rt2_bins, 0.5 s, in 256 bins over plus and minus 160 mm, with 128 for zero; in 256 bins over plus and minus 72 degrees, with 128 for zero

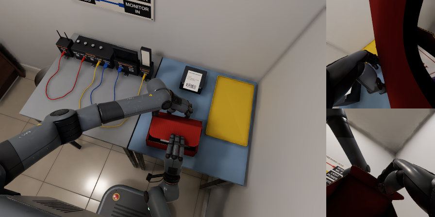R 427 -137 210, 99 12 6, -6 0 100, 0, tips 17 36 123, 24 50 125, 6 51 123, -13 50 122. L 588 -124 77, 4 1 -100, -19 98 0, 60, tips 17 -8 124, 27 -85 125, 6 -85 125, -16 -85 121. Base. Camera 196 -134 950, 41 9 -91, 30 -95 4

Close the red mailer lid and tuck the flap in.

0 133 128 113 128 123 131 255 128 128 128 128 129 129 128 128 128 128 128 128 128 128 128 128 128 128 94 128 128 128 128 128 128 128 128 128 128 128 128 128 128 128
